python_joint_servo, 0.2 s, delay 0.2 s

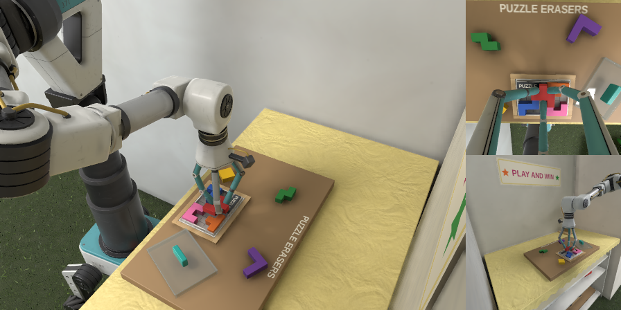R joints 94 40 -112 127 79 -73 -146, 456 -99 64, 0 0 -100, -59 -81 0, 21, tips 0 -16 199, 13 7 199, -17 10 199. Torso joints 376. Camera 785 -675 800, -33 67 -66, 91 41 -4
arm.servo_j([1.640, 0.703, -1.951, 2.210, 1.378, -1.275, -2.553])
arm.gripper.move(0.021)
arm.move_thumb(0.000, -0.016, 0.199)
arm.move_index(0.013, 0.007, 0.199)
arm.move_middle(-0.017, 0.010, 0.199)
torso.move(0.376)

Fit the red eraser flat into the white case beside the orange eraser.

arm.servo_j([1.630, 0.702, -1.957, 2.207, 1.365, -1.269, -2.551])
arm.gripper.move(0.006)
arm.move_thumb(0.000, -0.013, 0.199)
arm.move_index(0.009, 0.005, 0.198)
arm.move_middle(-0.012, 0.007, 0.198)
